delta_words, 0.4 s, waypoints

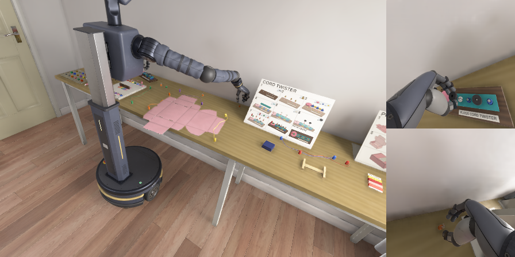R 416 663 1316, 0 100 0, 98 0 22, 28, tips 15 25 125, 23 68 126, 7 68 125, -10 40 66, -21 39 60. L -379 632 1754, 0 100 1, -29 1 -96, 18, tips 15 -30 125, 24 -63 125, 6 -64 126, -10 -41 61, -22 -40 56. Base. Camera 723, 5 59 81, 100 -8 0

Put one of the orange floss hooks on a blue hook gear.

R down 5 away 1 tipaway 0 close 1t500500500i500500500m500499500r500500500l500500500 L down 4 tipaway 0 close 15t502495499i500502499m500503499r500500499l500500500 B500500500
